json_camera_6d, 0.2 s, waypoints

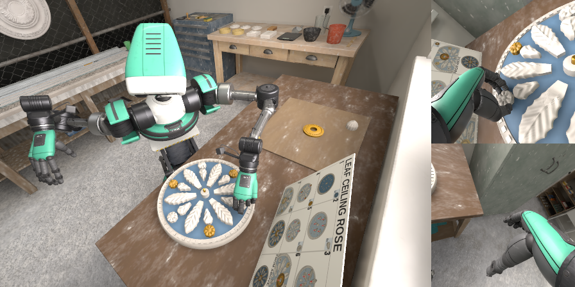R -517 81 674, 11 71 69, 11 69 -72, 96, tips 15 -12 123, 21 106 124, 4 107 126, -12 107 121, -28 104 102. L 90 216 705, 10 73 68, 28 -68 68, 27, tips 15 -25 124, 24 -67 125, 5 -69 125, -10 -42 56, -22 -41 51. Base. Camera 1486, -10 -73 -68
{"right": {"position": [-0.517, 0.081, 0.674], "rotation": [0.988, -0.151, 0.001, 0.106, 0.686, -0.720], "gripper": 0.096, "thumb": [0.015, -0.012, 0.123], "index": [0.021, 0.106, 0.124], "middle": [0.004, 0.107, 0.126], "ring": [-0.012, 0.107, 0.121], "little": [-0.028, 0.104, 0.102]}, "left": {"position": [0.090, 0.216, 0.705], "rotation": [-0.956, -0.124, 0.266, 0.277, -0.677, 0.681], "gripper": 0.027, "thumb": [0.015, -0.025, 0.124], "index": [0.024, -0.067, 0.125], "middle": [0.005, -0.069, 0.125], "ring": [-0.010, -0.042, 0.056], "little": [-0.022, -0.041, 0.051]}, "base": [0.000, 0.000, 0.000]}

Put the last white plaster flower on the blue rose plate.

{"right": {"position": [-0.517, 0.082, 0.674], "rotation": [0.988, -0.151, 0.001, 0.106, 0.686, -0.719], "gripper": 0.096, "thumb": [0.015, -0.012, 0.123], "index": [0.021, 0.106, 0.124], "middle": [0.004, 0.107, 0.126], "ring": [-0.012, 0.107, 0.121], "little": [-0.028, 0.104, 0.103]}, "left": {"position": [0.091, 0.218, 0.707], "rotation": [-0.956, -0.123, 0.267, 0.277, -0.678, 0.681], "gripper": 0.013, "thumb": [0.015, -0.032, 0.122], "index": [0.024, -0.064, 0.124], "middle": [0.005, -0.066, 0.124], "ring": [-0.011, -0.042, 0.056], "little": [-0.021, -0.041, 0.051]}, "base": [0.000, 0.000, 0.000]}
